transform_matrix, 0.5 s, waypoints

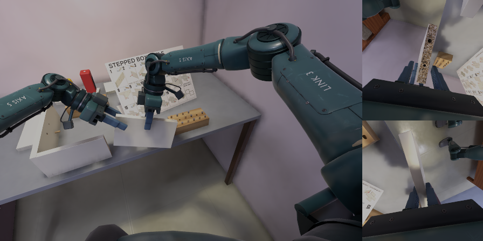R 552 -83 171, -13 31 -94, -97 14 18, 18. L 568 -7 194, -22 -71 -67, 97 -14 -18, 45. Base. Head -22 42. Camera 107 -31 577, 69 -28 -67, -37 -93 0
right matrix: -0.191 -0.974 -0.126 0.552 -0.939 0.143 0.314 -0.083 -0.287 0.178 -0.941 0.171; gripper: 0.018
left matrix: -0.033 0.975 -0.222 0.568 0.692 -0.137 -0.708 -0.007 -0.721 -0.177 -0.670 0.194; gripper: 0.045
base: 0.000 0.000 0.000
head: -0.382 0.733

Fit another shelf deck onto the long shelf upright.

right matrix: -0.191 -0.974 -0.126 0.551 -0.938 0.143 0.315 -0.084 -0.289 0.178 -0.941 0.177; gripper: 0.000
left matrix: -0.033 0.975 -0.220 0.588 0.692 -0.137 -0.709 0.056 -0.721 -0.176 -0.670 0.253
